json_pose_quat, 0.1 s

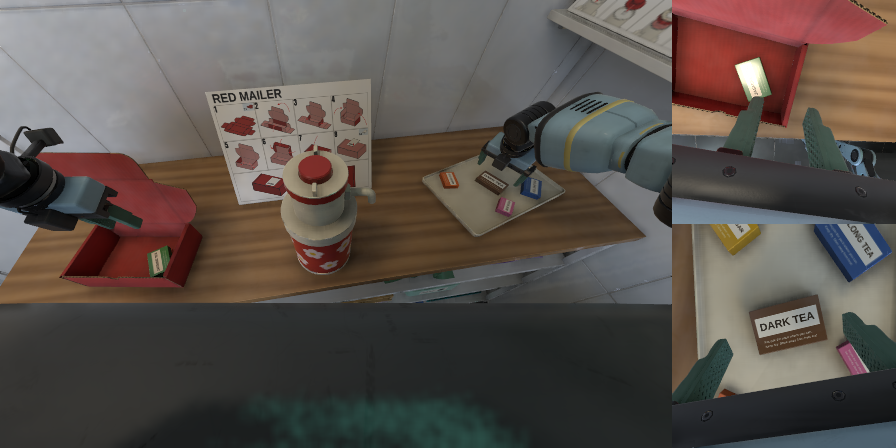R 659 -496 68, 24 -33 -91, -79 -62 2, 109. L 384 405 203, 21 0 -98, 1 -100 1, 40. Base. Head 0 57. Camera 155 0 555, 54 0 -84, 0 -100 0
{"right": {"position": [0.659, -0.496, 0.068], "rotation": [0.099, 0.879, -0.426, 0.187], "gripper": 0.109}, "left": {"position": [0.384, 0.405, 0.203], "rotation": [0.002, 0.994, 0.003, 0.105], "gripper": 0.040}, "base": [0.000, 0.000, 0.000], "head": [0.001, 1.001]}

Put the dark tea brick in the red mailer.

{"right": {"position": [0.665, -0.501, 0.042], "rotation": [0.100, 0.876, -0.433, 0.189]}, "left": {"position": [0.385, 0.405, 0.203]}}
